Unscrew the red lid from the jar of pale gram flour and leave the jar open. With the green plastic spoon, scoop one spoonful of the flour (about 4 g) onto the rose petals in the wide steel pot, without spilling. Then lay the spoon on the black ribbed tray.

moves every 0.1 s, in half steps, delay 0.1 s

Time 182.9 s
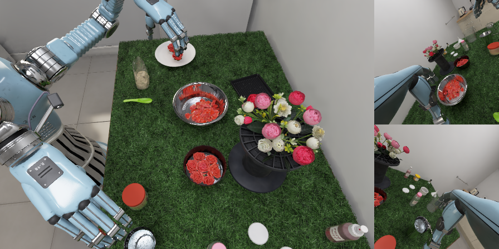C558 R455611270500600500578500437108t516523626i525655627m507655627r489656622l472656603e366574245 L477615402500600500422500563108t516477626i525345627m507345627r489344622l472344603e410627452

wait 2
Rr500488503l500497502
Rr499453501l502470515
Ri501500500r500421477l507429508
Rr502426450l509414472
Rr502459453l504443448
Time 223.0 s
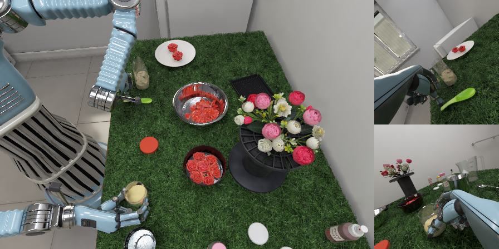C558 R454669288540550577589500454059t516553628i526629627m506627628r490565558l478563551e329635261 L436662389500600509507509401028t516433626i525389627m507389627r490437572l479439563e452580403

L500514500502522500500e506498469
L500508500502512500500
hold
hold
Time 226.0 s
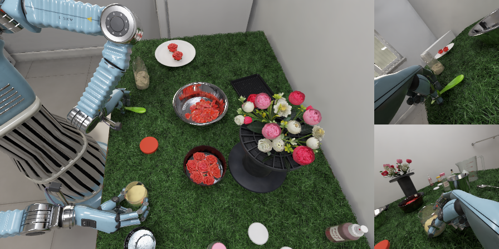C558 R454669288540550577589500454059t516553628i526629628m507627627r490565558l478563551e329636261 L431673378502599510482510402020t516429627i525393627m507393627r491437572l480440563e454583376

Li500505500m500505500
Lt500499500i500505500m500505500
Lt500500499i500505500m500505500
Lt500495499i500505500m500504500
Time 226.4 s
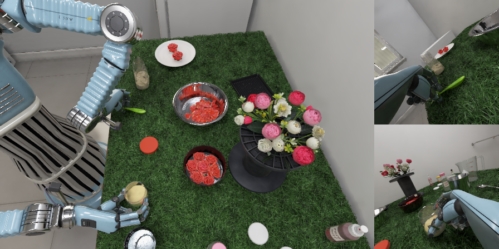C558 R454669288540550577589500454059t516553628i526629628m507627627r490565558l478563551e329635261 L431673378502599510482510402010t517425626i525399627m507399627r491437572l480440563e454583376

Lt500495500i500505500m500504500
Li500505500m500504500
Lt500501500i500504500m500504500
Lt500496498
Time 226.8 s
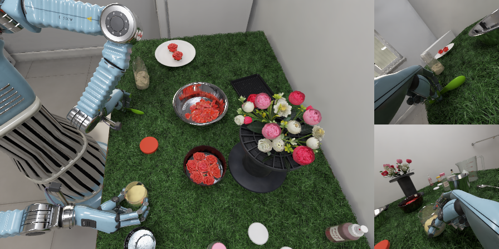C558 R454669288540550577589500454059t516553628i526629628m507627627r490565558l478563551e329636261 L431673378502599510482510402000t516421627i526405627m507404627r491437572l480440563e454583376

Lt500497499i500500499m500499500r500500499
Lt500494499i500500499m500499500r500500496l500500497
L500500500i499501499m500501499l501500496
Li499502500r500500496
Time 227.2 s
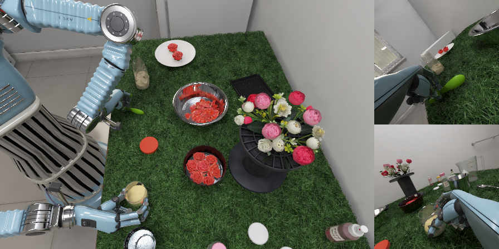C558 R454669288540550577589500454059t516553628i526629628m507627627r490565558l478563551e329636261 L431673378502599510482510402000t516419626i526405627m507404627r491437570l479439561e454583376

Lr500500496l501500496
Lr500500496
Lr499500496l500500497
Rt502513500i498488500 Lr499500496l500500497
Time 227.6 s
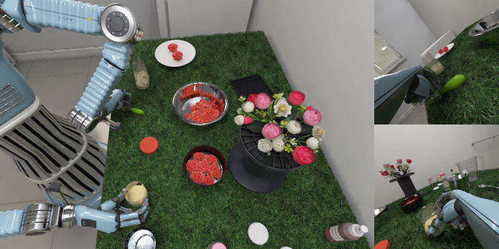C558 R454669288540550577589500454059t516553628i526629628m507627627r490565558l478563551e329636261 L431673378502599510482510402000t516419626i525405627m507404627r491438565l480439556e454583376

L500498500t501493498i499505499m500504499
L500494500t501487495i498508497m499508497r500499497l500499498
L500486500t502485494i498509497m499509497l500499498
L500478500t502483492i498510496m499511496r500499498l500499498
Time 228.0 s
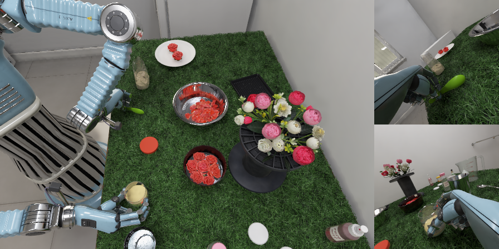C558 R454669288540550577589500454059t517553628i525629628m507627627r490565558l478563551e329636261 L431672378502599510482510402000t516418625i525406627m507405626r491437561l479438553e454583376

L500470500t502482492i498512496m499512496r499499498l500499498
L498458500t502483492r499499498
L498464502
L500482502i496511497r500498498
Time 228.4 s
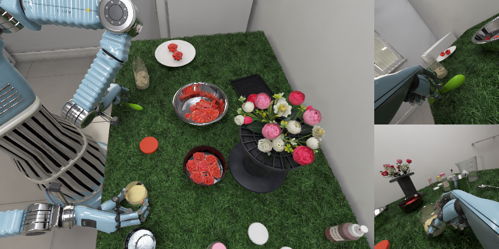C558 R454669288540550577589500454059t517553628i525629628m507627627r490565558l478563551e329635261 L431665378502600510482510402000t516418625i527407627m506406627r490437559l478437551e455578378

hold
hold
hold
L498482500500492500500
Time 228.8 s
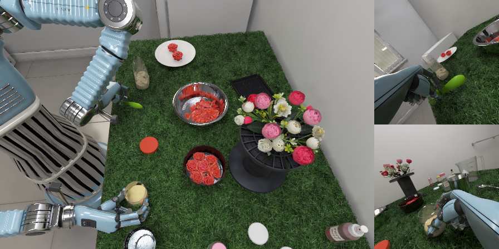C558 R454669288540550577589500454059t517553628i525629628m507627627r490565558l478563551e329636261 L431664378502599510482510402000t516418625i525407628m506407627r490435557l478437551e455576379

L496466499500482500500
L494462499500472500500
L492468498502466500500
L493472497502464502500
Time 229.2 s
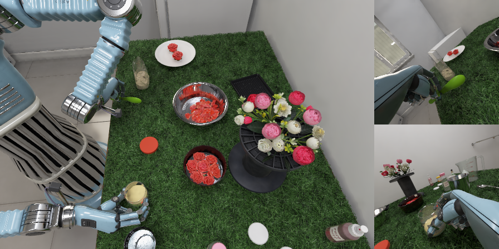C558 R454669288540550577589500454059t517553628i525629628m507627627r490565558l478563551e329636261 L430657378500599510498510401000t516418625i525407628m506407627r490435557l478437551e455572382

L493476495500462502500
Rt499513500i500488500 L491480492500462500500
L491482492500462500500
L493484493502462500500e498484522
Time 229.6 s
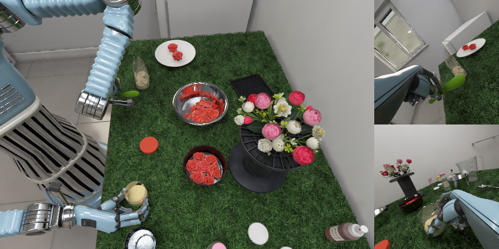C558 R454669288540550577589500454058t516553628i526629628m507627627r490565558l478563551e329636261 L428652377497599510526511404000t516418625i525407628m506407627r490435557l478437551e455568388

L493484493502464500500e497488516
L492486490500464500500e496492520
L492486488500462500500e496494522
L494486489502462502500e496492520
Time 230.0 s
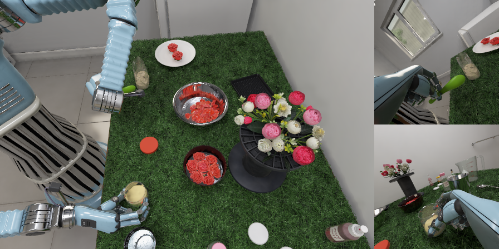C558 R454669287540550577589500454058t516554629i526629628m507627627r490565558l478563551e329635261 L426648374494599509552511416000t516418625i525407628m506407627r490435557l478437551e454566392

L494488487502464502500
L495488485500464500500
L497490485500462500500
L497490485502462502500
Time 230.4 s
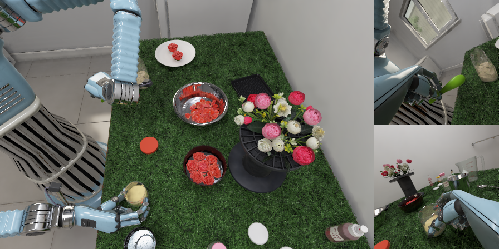C558 R454669288540550577589500454058t516554629i526629628m507627627r490565558l478563551e329635261 L425645371491599508574512434000t516418625i525407628m506407627r490435557l478437551e453564397

L497490483502464502500t503482492i497512495
L498488481500464502500
L498490481500462502500
L500490482499462504500
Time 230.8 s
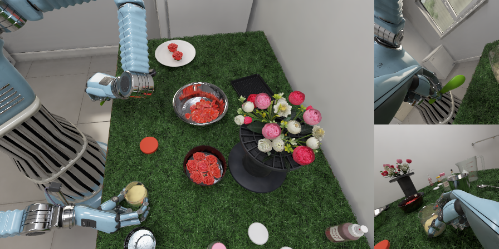C558 R454669288540550577589500454058t516554629i526629628m507627627r490565558l478563551e329635261 L424643367487599506590514458000t516418626i526408627m506407627r490435557l478437551e452564402

L502490480499462504500e494494521
L502490478501464504500e490492518
L504490478502464502500e492496521
L504490478499462504500e488494528
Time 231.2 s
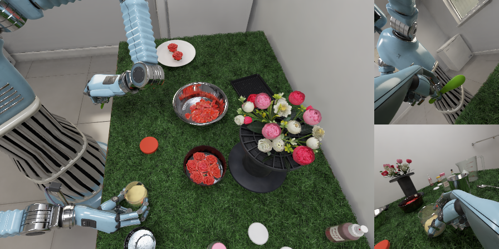C558 R454669288540550577589500454058t516554629i526629628m507627627r490565558l478563551e329635261 L425641362483599502597517485000t516418626i526408627m506407627r490435557l478437551e450563407

Rt502513499 L504490478499462504500
L506490479499464504500
L509490477497464504500
L509490477497462506500
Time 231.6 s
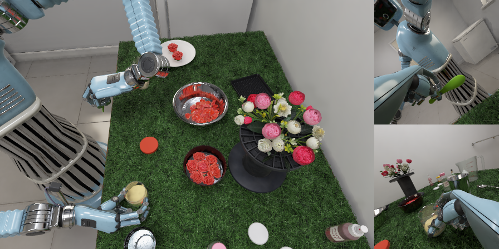C558 R454669288540550577589500454059t516553628i526629628m507627627r490565558l478563551e329636261 L426639357481598497597520514000t516418626i526408627m506407627r490435557l478437551e448562413

L509492477499462506500
R500490500 L512492478497464504500
R498480500 L512490478497464506500
R498472500 L512490480497464506500e481508537
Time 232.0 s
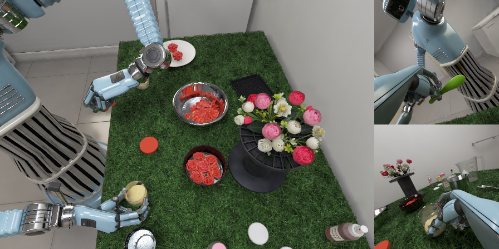C558 R454668288540550577589500454059t517553628i526629628m507627627r490565558l478563551e329636261 L429637351479597490588524540000t516418626i526408627m506407627r490435557l478437551e445561419

R500470502 L512490480495464505500e474522550
R500468500 L514490482495466505500e472532552
R500468500 L514492482495468505500e473536546
R500468500 L514492482495468503500e471534543
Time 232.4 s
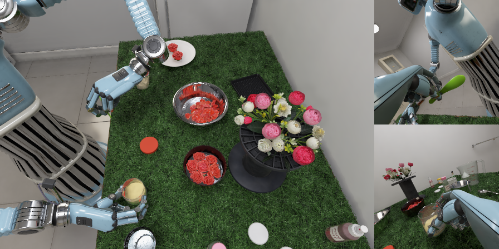C558 R454661288540550577589500454059t516553628i526629628m507627627r490565558l478563551e328635260 L432635347478596482574528561000t516418626i526408627m506407627r490435557l478437551e440565428

R500466500 L516490483495468503500e469534543
R500466502498498500500 L518488483493466505500e468534541
R500466502496498501500 L520488483491464504500e468530541
R502466502495498503500 L521488484491464504500e466528536
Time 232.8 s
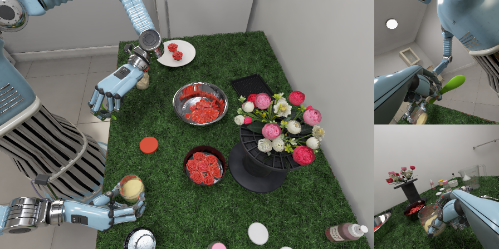C558 R454654288539551577589500455059t517553628i526629628m507627627r490565558l478563551e328634259 L436632342481594473555533577000t516418626i526408627m506407627r490435557l478437551e433573437

R501464504493498503500 L520488483491464504500e464530536
R503462505491498502500 L521488484491464502500e465528532
R503462505489498504500 L523488486489464502500e463530532
R503458507487496504500 L525486487487464502500e459538533
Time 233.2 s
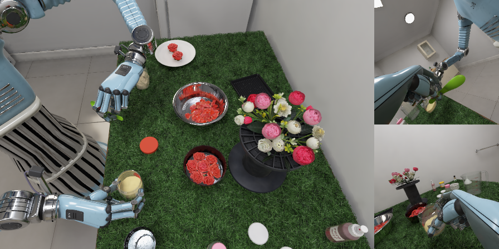C558 R455646288537556574590499456059t517553628i526629628m507627627r490565558l478563551e330632257 L441629338488592462531540586000t516418626i526408627m506407627r490435557l478437551e426579445

R503460507485496505500 L525488488487464502500e458548528
R505458507482496507500 L522486490487464502500t504483492e457550524
R504458509482496507500 L522486490487464502500e457550520
R504458511482496507500 L524486492488464500500e458552514
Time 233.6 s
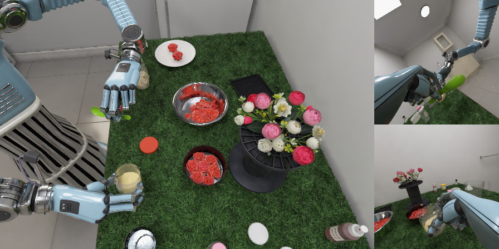C558 R455638290532567567591498458059t517553628i526629628m507627627r490565558l478563551e334627254 L447626335498588452506548588000t516418626i526408627m506407627r490435557l478437551e417588451

R506460511480496508500 L524484492486464499500e459550512
R506460511478494508500 L524484494486466497500e464544507
R506460511478494508500 L523484496487466495500e469538504
R506462511480496508500 L523482496485466495500
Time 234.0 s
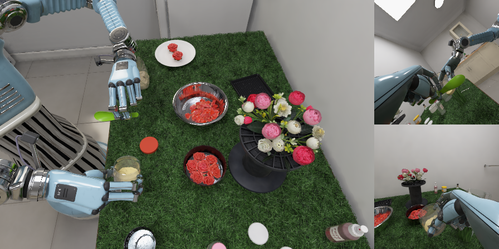C558 R456630292526578557592497462059t517553628i526629628m507627627r490565558l478563551e342620250 L453623334513583445483556581000t516419626i526408627m506407627r490435557l478437551e408598454

R506462511480496506500 L521482498485466495500
R506462511480494506500 L521484498485466493500
R504464511480494508500 L520482500485466493500
R504464509480496508500 L520480502485466491500
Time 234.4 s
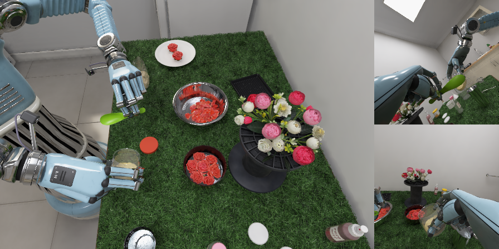C558 R457622294519587545594497465059t517553628i526629628m507627627r490565558l478563551e350611248 L459619333531575442466566567000t516418626i526408627m506407627r490435557l478437551e404603454

R506462511480496508500 L520480502486468489500
R506464511480496508500 L518480503484468487500
R506464511480496508500 L518480503484468487500
R504464511480494508500 L515478505487468485500
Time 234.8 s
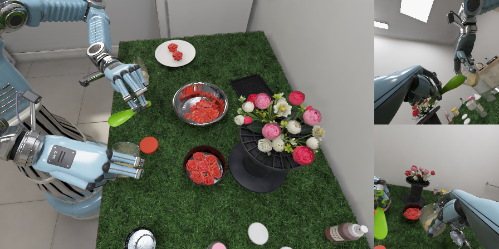C558 R458615295512594531595498468059t517553628i526629628m507627627r490565558l478563551e359600248 L465614334552565444457576549000t516418626i526408627m506407627r490435557l478437551e403611451

R506464511480494506500 L513478505487470483500e472580456
R506466511480496506500 L511478504487470483500e462588446
R504468511482496507500 L511478506487470481500e466576443
R504472509485496505500 L509476506488472479500
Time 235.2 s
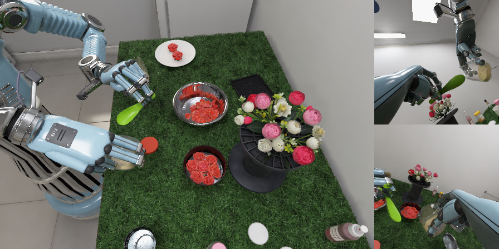C558 R459607297506598517596499472059t517553628i526629628m507627627r490565558l478563551e366590250 L469608336572552453458586530000t516418626i526408627m506407627r490435557l478437551e397627441

R503478507487498506500 L507476505488474477500
R501482504489498504500 L505474505488474475500
R499490504 L503474505491476474500
L502474502491478472500
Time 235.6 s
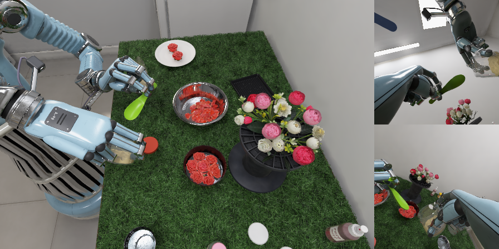C558 R460603298503600508597500474059t517553628i526629628m507627627r490565558l478563551e371583252 L471602338588534466470594515000t516418626i526408627m506407627r490435557l478437551e392640429

L500474500492478470500t503483493i496513495
L498472500494480468500
L496472499496484467500
L494472499496488469500
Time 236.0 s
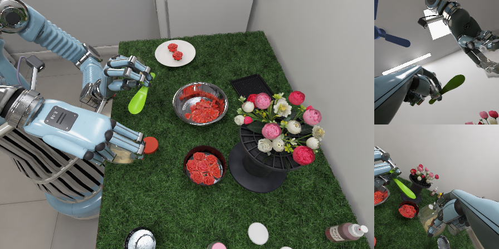C558 R460603298503600508597500474059t517553628i526629628m507627627r490565558l478563551e371583252 L471595338597510480491599506000t516419626i525408627m506408627r490435557l478437551e393645419

L494476497497494473500
L496484497498498479500
L498492498
L498498500500500498500
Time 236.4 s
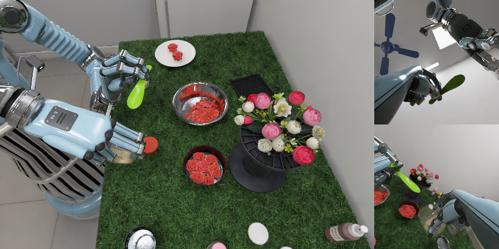C558 R460603298503600508597500474059t517553628i526629628m507627627r490565558l478563551e371583252 L470590338598491484509599504000t516419626i525408627m506407627r490435557l478437551e399644416

hold
hold
L498500489507502497500
L494502476516502493500
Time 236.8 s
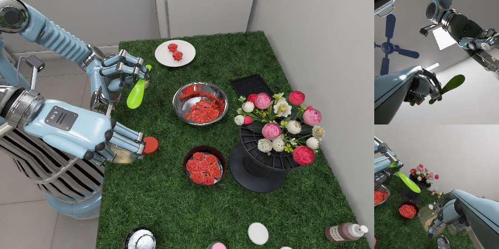C558 R460603298503600508597500474059t517553628i526629628m507627627r490565558l478563551e371583252 L470590338598491483510599505000t516419626i525408627m506407627r490435557l478437551e399644416

L488506467525504488500e525482517
L485508460529506485500e530476522
R500498500 L488514459529504487500
L488520459526504491500
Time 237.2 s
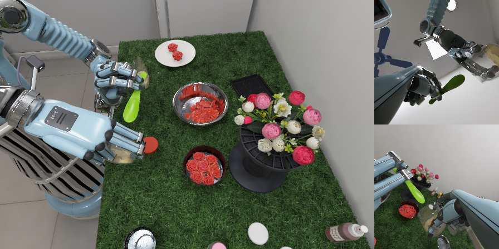C558 R460603298503600508597500474059t517553628i526629628m507627627r490565558l478563551e371583252 L468591330597486478519595523000t516419626i525408627m506407627r490435557l478437551e404641419

L489522463520502494500
L490524466513500496500
L492524470
L492524476502502500500
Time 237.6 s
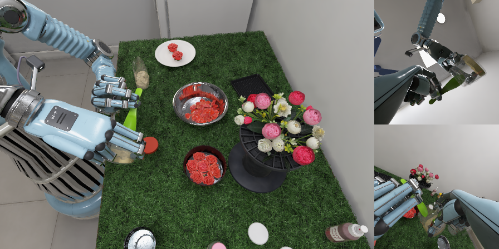C558 R460603298503600508597500474059t517553628i526629628m507627627r490565558l478563551e371583252 L465596322596485476523591535000t516419626i525408627m506407627r490435557l478437551e406640419

L494524478500502500500
L496522481496500501500
L495518485493500503500
L494514487491500502500
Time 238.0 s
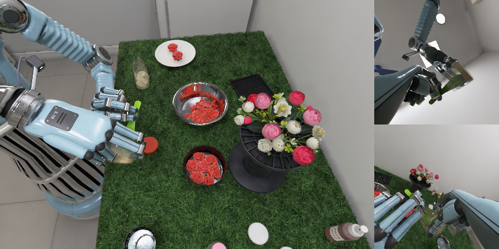C558 R460603298503600508597500474058t517553628i526629628m507627627r490565558l478563551e371583252 L464601317596485476523592533000t516419626i525408627m506408627r490435557l478437551e406643414

L496506489487500504500
L498500491483500505500
L498498491480500506500
Rt500513500m500491499 L496496491478500506500e497512463
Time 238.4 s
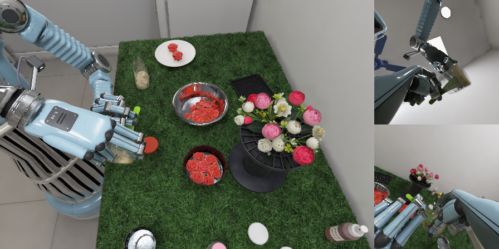C558 R460603298503600508597500474059t517553628i526629628m507627627r490565558l478563551e371583252 L464603315596485478520595523000t516419626i525408627m506408627r490435557l478437551e405646407

L496496491478500506500
L498498491480500506500
L499500494480500506500
L498500498478500506500
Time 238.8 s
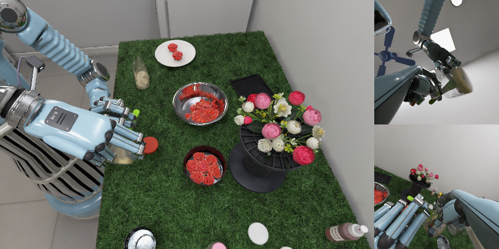C558 R460603298502600508597500474058t516554629i526629628m507627627r490565558l478563551e371583252 L463602313597486480516599507000t516419626i525408627m506408627r490435557l478437551e403648399

L500500502478500506500
L500502508480500506500
L503502517483500505500
L506500522487500504500
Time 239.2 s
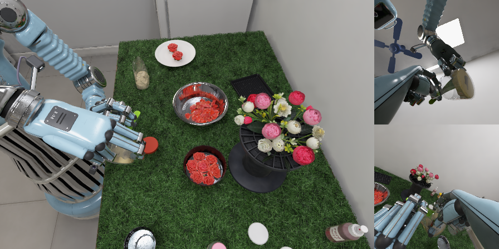C558 R460603298503600508597500474058t516554629i526629628m507627627r490565558l478563551e371583252 L463603314597487482511599491000t516419626i525408627m506408627r490435557l478437551e401650392

L507496526491500502500
L507494528496498501500
L506492530
L508490532498500500500
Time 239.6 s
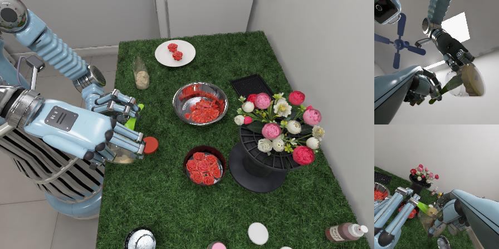C558 R460603298503600508597500474058t516554629i526629628m507627627r490565558l478563551e371583252 L465602320598488483510599486000t516419626i525408627m506408627r490435557l478437551e400650394

L510484534e508492532
L509482536
L506484530
L504488521
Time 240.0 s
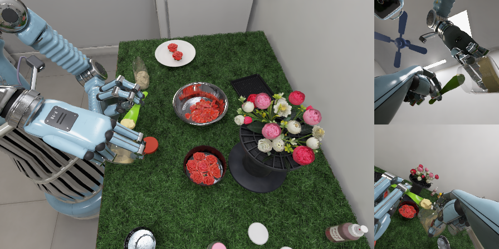C558 R460603298503600508597500474058t516554629i526629628m507627627r490565558l478563551e371583252 L467599328598488483510598485000t516419626i525408627m506408627r490435557l478437551e401649400

L502492513
hold
hold
hold
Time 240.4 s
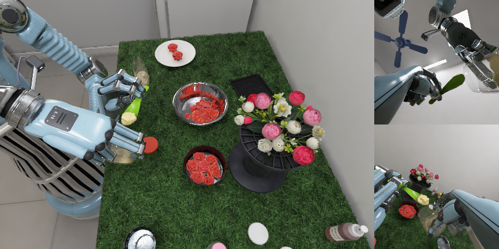C558 R460603298503600508597500474058t516554629i526629628m507627627r490565558l478563551e371583252 L468597330598487483510598485000t516419626i525408627m506408627r490435557l478437551e401648403

hold
Lt502483493i497513494
hold
L501500506
L503500517
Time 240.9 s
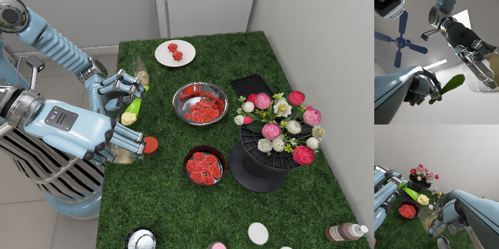C558 R460603298503600508597500474058t516554629i526629628m507627627r490565558l478563551e371583252 L468597330598487483510598485000t515419626i524408627m506408627r490435557l478437551e401648403

L510500531500498500500
L517502540500492500500
R498504498504502499500 L525504548500486500500
R495512493509504496500 L530504553500482500500
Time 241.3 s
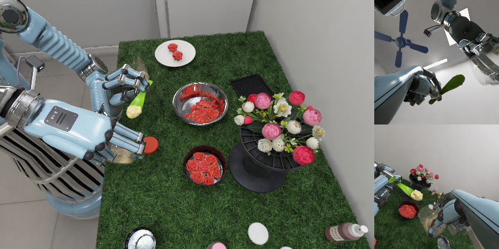C558 R460603298503600508597500474058t516554629i526629628m507627627r490565558l478563551e371583252 L470598336598487485510598485000t515419626i524408627m506408627r490435557l478437551e400648407

R494518491513504494500 L532506555500480500500e502494519
R494522489518506491500 L532506555500480500500
R492528486520508490500 L532504555500480500500
R491530486522508490500e463556489 L532504553498480500500
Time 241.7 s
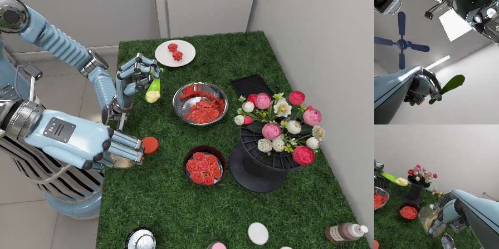C558 R459607297507598518596498471058t516554629i526629628m507627627r490565558l478563551e367589250 L477599349599487499512598487000t515419626i524408627m506408627r490435557l478437551e400646411

R491532484522508490500 L532506553498480500500
R491532484522508490500 L532506553500480500500
R491532486522508490500 L532506553500480502500
R491532486523508488500t502512499m500490499 L532506553500480502500e509494506
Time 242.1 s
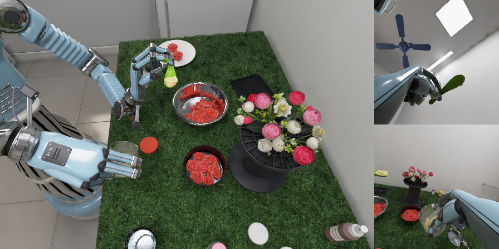C558 R458614294516593534593497464058t516554629i526629628m507627627r490565558l478563551e358600248 L485600361598487514515598489000t515419626i524408627m506408627r490435557l478437551e401646412

R491534484523508488500 L534506554500480500500
R491534486522508490500 L534504554500480500500
R490534488522508490500 L532506553500480502500
R491532486523508488500 L532508553498480502500
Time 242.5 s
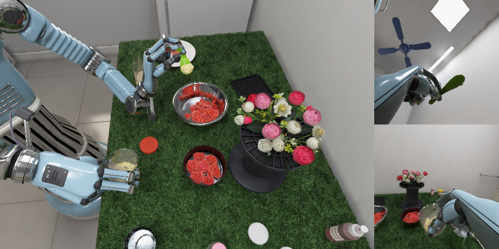C558 R456621291526584548591496458058t517553628i526629628m507627627r490565558l478563551e349611248 L492602374595487528516598492000t515419626i524408627m506408627r490435557l478437551e403644413

R491534486525508488500 L529514548497482504500
R491536486524508490500 L525522539497486507500
R491536486524508490500 L517532528495490513500e496502497
R491538486525508488500 L509540516495492517500
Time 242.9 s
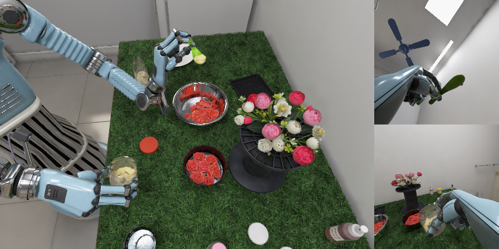C558 R455628289536571560588497452058t517553628i526629628m507627627r490565558l478563551e339622250 L499605385591490540514599492000t515419626i524408627m506408627r490435557l478437551e405644412

R491538486523510488500 L504550509492496521500
R492538488520508490500 L502556502491500525500
R493536493518506493500 L500560500491500527500
R495532493513506494500 L500560500488500528500
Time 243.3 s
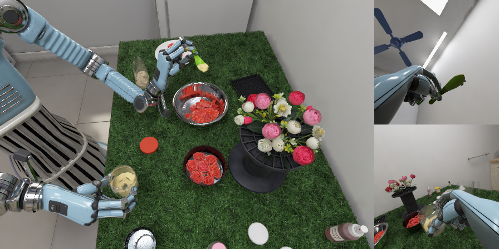C558 R454635287545557569584499447058t517553628i526629628m507627627r490565558l478563551e330631256 L500617388590507543499599487000t515419626i524408627m506407627r490435557l478437551e400646411

R497530495507504495500 L500558500488500528500e473512493
R496528497505502497500 L500556500488500528500e476508495
R498524500 L500556500488500528500
R500520500 L500554500490500529500
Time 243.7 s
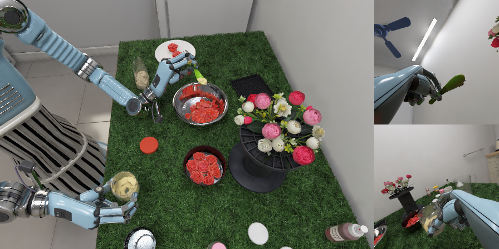C558 R453642285548550572583500444058t517553628i526629628m507627627r490565558l478563551e326635260 L501631388586529542478595479000t515419626i524408627m506407627r490435557l478437551e394649409

R500514500 L502552502490500529500
R498506500 L502550500489500526500
L502544500491500527500
L502534500493500525500
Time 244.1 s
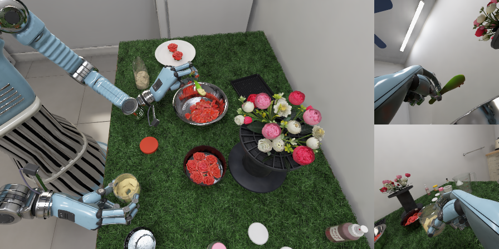C558 R453645286549550572583500444058t517553628i526629628m507627627r490565558l478563551e326636261 L501644388577550539458586471000t515419626i524408627m506407627r490435557l478437551e389651406

R500498500 L502528500495498526500
L504524501499498528500
L504518499499500528500
L504512499499498526500
